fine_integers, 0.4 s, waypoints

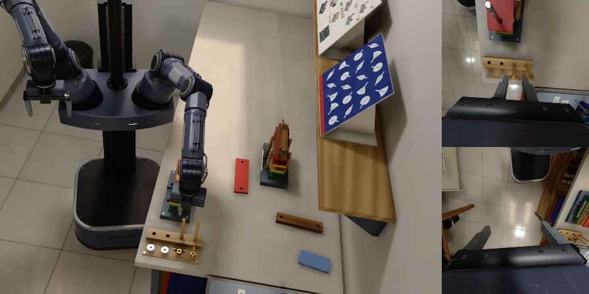R 392 -213 381, 0 0 -100, 0 100 0, 110. L 672 223 179, -1 0 -100, 26 96 0, 30. Base. Camera 1623 23 1535, -66 19 -72, 15 98 13
39169,-21327,38144,2,-31401,-1,11000,67209,22285,17912,-4164,-31077,-52,2955,0,0,0

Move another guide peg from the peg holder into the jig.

39165,-21245,38154,1,-31407,-4,11000,67713,21743,16952,-4164,-31095,-31,2955,28,-6,-1
